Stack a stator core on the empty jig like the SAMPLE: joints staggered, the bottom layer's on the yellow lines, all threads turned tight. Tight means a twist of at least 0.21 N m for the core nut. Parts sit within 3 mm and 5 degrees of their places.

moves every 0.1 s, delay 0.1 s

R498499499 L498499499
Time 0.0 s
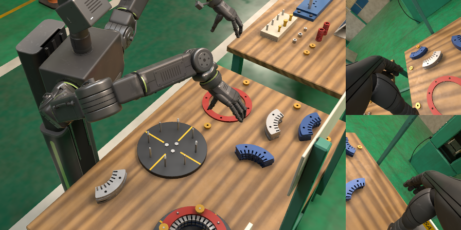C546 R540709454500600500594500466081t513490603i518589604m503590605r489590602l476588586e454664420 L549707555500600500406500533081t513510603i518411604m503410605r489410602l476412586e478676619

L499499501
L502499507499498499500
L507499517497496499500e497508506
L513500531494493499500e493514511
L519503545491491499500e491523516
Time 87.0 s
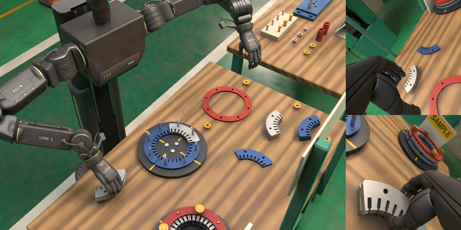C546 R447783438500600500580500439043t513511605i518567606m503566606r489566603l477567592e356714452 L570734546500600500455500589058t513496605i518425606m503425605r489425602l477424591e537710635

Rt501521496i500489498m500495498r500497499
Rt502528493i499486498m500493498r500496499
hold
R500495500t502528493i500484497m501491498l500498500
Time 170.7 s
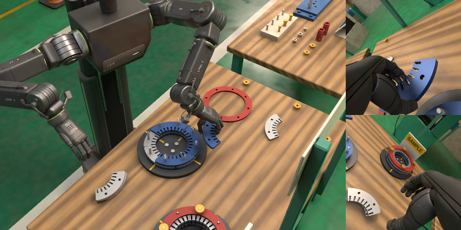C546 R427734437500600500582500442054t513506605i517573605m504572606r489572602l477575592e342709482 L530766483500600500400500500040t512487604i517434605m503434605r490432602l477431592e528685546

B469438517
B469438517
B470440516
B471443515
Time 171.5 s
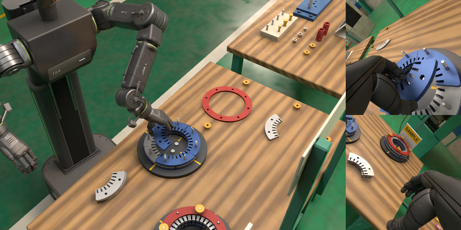C546 R387734425500600500587500450054t513506605i517573605m504572606r489572602l477575592e299708463 L485766481500600500400500491040t512487604i517434605m503434605r490432602l477431592e479686544

B490480506
B495489503
hold
hold
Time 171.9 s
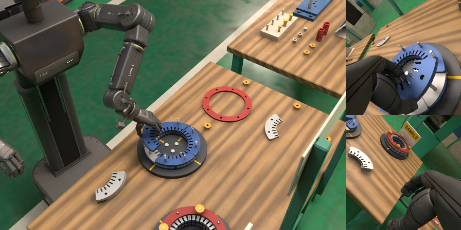C546 R379734423500600500587500451054t513506605i517573605m504572606r489572602l477575592e291708458 L477766480500600500401500489040t512487604i517434605m503434605r490432602l477431592e470686543

hold
hold
hold
hold
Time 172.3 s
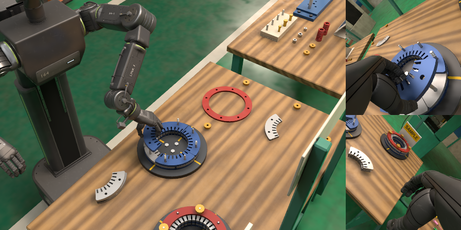C546 R380734423500600500587500451054t513506605i517573605m504572606r489572602l477575592e291708459 L478767480500600500401500489040t512487604i517434605m503434605r490432602l477431592e470685542

hold
hold
hold
L500500502
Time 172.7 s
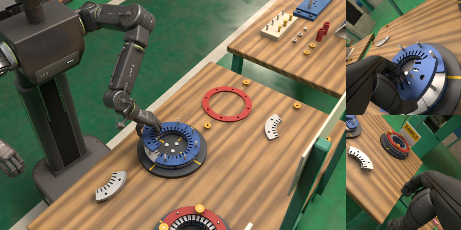C546 R380734423500600500587500451054t513506605i517573605m504572606r489572602l477575592e291708459 L477766480500600500401500489040t512487604i517434605m503434605r490432602l477431592e469685542

L500501503m500512496r500502501l500501500
L500502504
L500503504
L501503504500501500500
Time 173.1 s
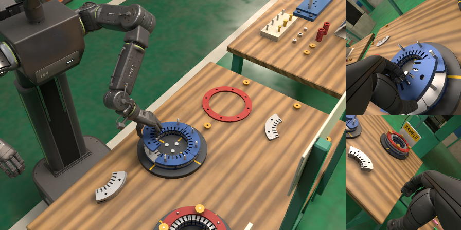C546 R380734423500600500587500451054t513506605i517573605m504572606r489572602l477575592e291708459 L478767480500600500401500490040t512487604i517434605m503434605r490432602l477432592e470686542

L501503504
L500504503
L500504502
L499505502
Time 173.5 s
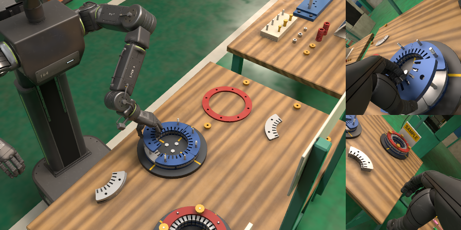C546 R380734423500600500587500451054t513506605i517573605m504572606r489572602l477575592e291708459 L478769481500600501400500490040t512487604i517434605m503434605r490432603l477432592e470686543

L500505501
L500506502
L500506501
L500506502
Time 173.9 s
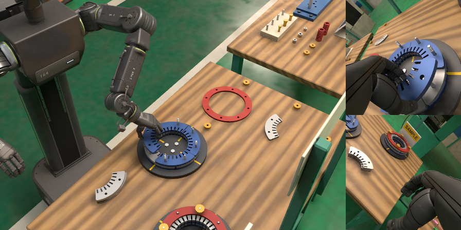C546 R380734423500600500587500451054t513506605i517573605m504572606r489572602l477575592e291708459 L478771481500600501400500490040t512487604i517434605m503434605r490432603l477432592e470688542

L499505502
L500505502
L500505502
L500506501
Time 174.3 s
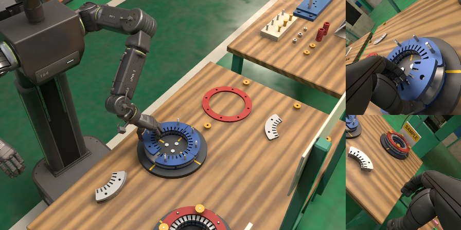C546 R380734423500600500587500451054t513506605i517573605m504572606r489572602l477575592e291708459 L478773481500600501400500490040t512487604i517434605m503434605r490432603l477432592e470689541

L499506501
L499506501
L499506502
L500505502
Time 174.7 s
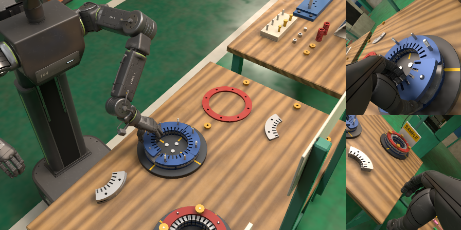C546 R380734423500600500587500451054t513506605i517573605m504572606r489572602l477575592e291708459 L478776481500600501400500490040t512487604i517434605m503434605r490432603l477432592e470691541

L500505502
L500505501
L499506501
L499506501
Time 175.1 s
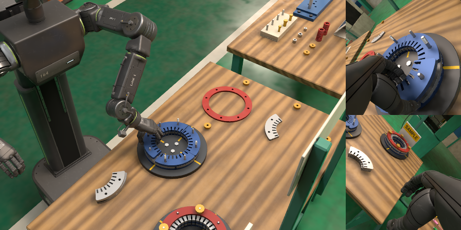C546 R380734423500600500587500451054t513506605i517573605m504572606r489572602l477575592e291708459 L478778481500600501400500490040t512487604i517434605m503434605r490432603l477432592e471693540

L500505502
L500503502
hold
hold
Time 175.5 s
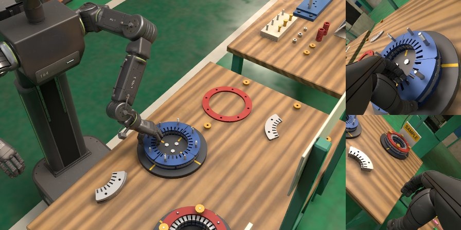C546 R380734423500600500587500451054t513506605i517573605m504572606r489572602l477575592e291708459 L478781481500600501400500490040t512487604i517434605m503434605r490432603l477432592e471694540

hold
L499500502t499481496i500511498m500508497l500501500
Lt500494500i500503500m500502500r500501500l500501500
Lt500501500i500499500m500499500r500499500l500499500
Lt500501500i500499500m500499500r500498500l500498500
Lt500501500i500498500m500498500r500498500l500497500
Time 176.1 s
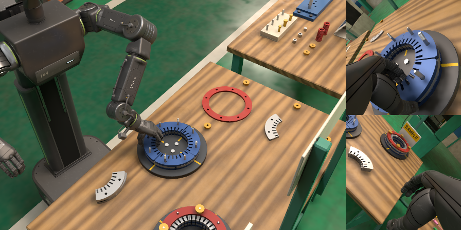C546 R380734423500600500587500451054t513506605i517573605m504572606r489572602l477575592e291708459 L478781481500600501400500490044t513489605i517432606m503432605r490430603l476432592e471694539

L500499501t500502500i500498500m500498500r500498500l500497500
Lt500506500i500494500m500494500r500494500l501496500
Lt500505500i500495500
Lt500503500i500498500m500498500r500498500
Lr500502499l500499500
hold
Lt500499500r500502500
L500498502e497497498
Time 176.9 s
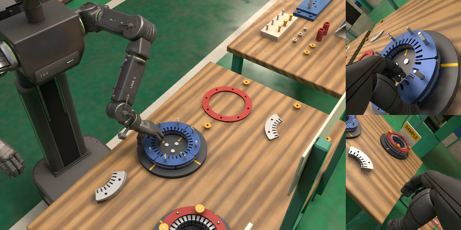C546 R380734423500600500587500451054t513506605i517573605m504572606r489572602l477575592e291708459 L478781481500600501400500490055t512495605i517427606m503427605r490426602l477426592e471694539

L500492502
L499483501
L497469497500502500500
L493459491500505500500
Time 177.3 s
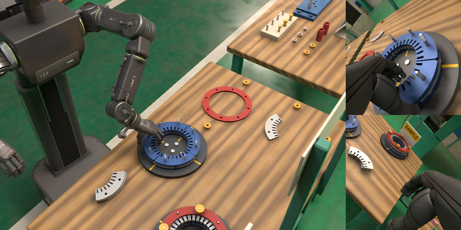C546 R380734423500600500587500451054t513506605i517573605m504572606r489572602l477575592e291709459 L477779481500600500400500490054t512494605i517427606m503427605r490427602l477426592e470692540

L484460478500512500500
L474468465500518500500e482489487
L464482451500525500500e476499477
L458492441499529500500e473511471
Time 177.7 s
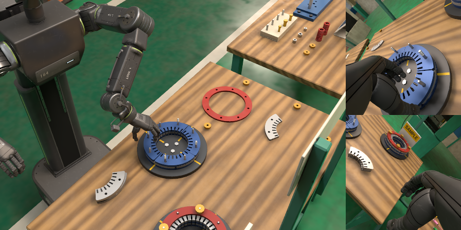C546 R380734423500600500587500451054t513506605i517573605m504572606r489572602l477575592e291709459 L473767475500600501400500501054t512494605i517427606m503427605r490427602l477426592e468687540

L454502436499532500500e478530470
L453512435499533500500e481549470
L455525438499532500500e482566472
L461536445499529500500e479572475
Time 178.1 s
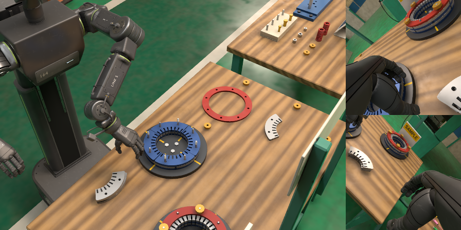C546 R380734423500600500587500451054t513506605i517573605m504572606r489572602l477575592e291708459 L461766458500600501404500529054t512494605i517427606m503427605r490427602l477426592e460694530

L470537458498522500500e479565482
L480531472498515500500e481549487
L489520486
hold
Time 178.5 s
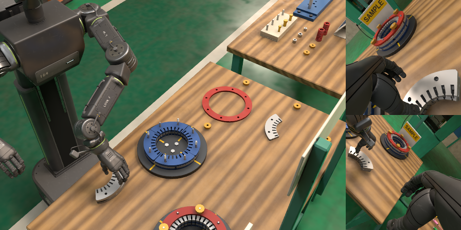C546 R380734423500600500587500451054t513506605i517573605m504572606r489572602l477575592e291709459 L448777439500600501419500558054t512494605i517427606m503427605r490427602l477426592e453714523

hold
hold
hold
L499500501
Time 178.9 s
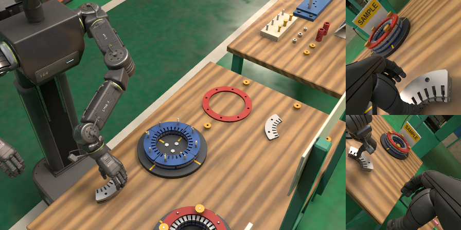C546 R380734423500600500587500451054t513506605i517573605m504572606r489572602l477575592e291708459 L447780438500600500420500560054t512494605i517427606m503427605r490427602l477426592e452717523

L499502501500499500500
L499505500500497500500e492510496
L499510500e492517497
L499513501e494521499
